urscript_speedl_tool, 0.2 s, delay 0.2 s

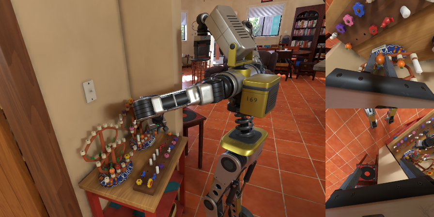R 240 127 1142, 0 100 0, -72 0 -69, 110. L -81 569 983, -17 91 39, -91 0 -41, 25. Base. Camera 1456, -2 38 92, 100 6 0

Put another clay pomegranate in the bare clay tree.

speedl(in_tool([0.000, 0.000, 0.000, 0.00, 0.00, 0.00]), a=5) # right
rq_move(0) # right
speedl(in_tool([0.058, 0.204, -0.070, -0.01, -0.01, 0.06]), a=5) # left
rq_move(204) # left
set_base([0.000, 0.000, 0.00])
